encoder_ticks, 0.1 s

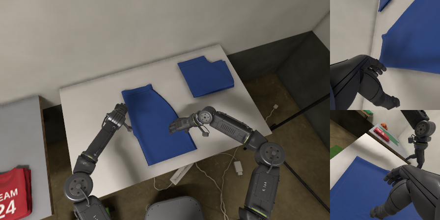R joints 96 42 -101 86 133 -53 -54, 541 -87 108, -5 16 -99, 12 98 16, 65, tips 13 0 104, 17 78 105, 3 78 105, -11 79 102, -23 79 90. L joints 104 29 -115 70 83 -48 8, 693 192 107, 11 34 -93, -85 53 9, 64, tips 12 -1 104, 17 -78 105, 3 -78 105, -10 -79 102, -23 -80 90. Torso joints 619. Base. Camera 266 49 1080, 39 -9 -92, -20 -98 1
3142,2521,894,3031,3565,1450,1439,65,13,0,104,17,78,105,3,78,105,-11,79,102,-23,79,90,3234,2383,745,2839,2993,1498,2135,64,12,-1,104,17,-78,105,3,-78,105,-10,-79,102,-23,-80,90,619,0,0,2048

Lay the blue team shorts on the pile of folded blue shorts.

3172,2528,851,3060,3503,1539,1565,65,13,0,104,17,78,105,3,78,105,-11,79,102,-23,79,90,3244,2385,736,2880,2967,1482,2245,65,13,-1,104,17,-78,105,3,-78,105,-10,-79,102,-23,-80,90,619,0,0,2048
